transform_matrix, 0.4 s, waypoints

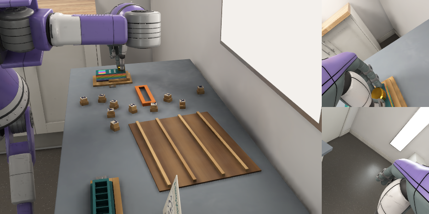R 355 -9 281, 0 0 -100, 100 0 0, 96, tips 15 -12 123, 21 106 124, 4 106 125, -13 107 122. L -267 467 57, 1 0 -100, 100 6 1, 20, tips 15 -30 124, 24 -65 125, 7 -65 125, -10 -41 58. Base. Camera 1095 374 532, -89 16 -43, 19 98 -3
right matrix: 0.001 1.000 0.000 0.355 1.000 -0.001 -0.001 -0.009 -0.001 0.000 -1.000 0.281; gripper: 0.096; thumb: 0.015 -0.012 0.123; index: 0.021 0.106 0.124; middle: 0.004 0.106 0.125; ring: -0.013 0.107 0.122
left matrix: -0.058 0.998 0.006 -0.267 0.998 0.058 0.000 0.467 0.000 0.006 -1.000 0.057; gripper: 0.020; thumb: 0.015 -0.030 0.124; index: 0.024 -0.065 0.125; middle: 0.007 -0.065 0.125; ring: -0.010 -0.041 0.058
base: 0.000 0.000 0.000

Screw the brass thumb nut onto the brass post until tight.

right matrix: 0.001 1.000 0.000 0.355 1.000 -0.001 0.000 -0.009 0.000 0.000 -1.000 0.281
left matrix: 0.625 0.781 0.007 -0.268 0.781 -0.625 -0.005 0.466 0.000 0.008 -1.000 0.057; gripper: 0.005; thumb: 0.016 -0.042 0.121; index: 0.023 -0.060 0.124; middle: 0.006 -0.058 0.123; ring: -0.010 -0.042 0.056
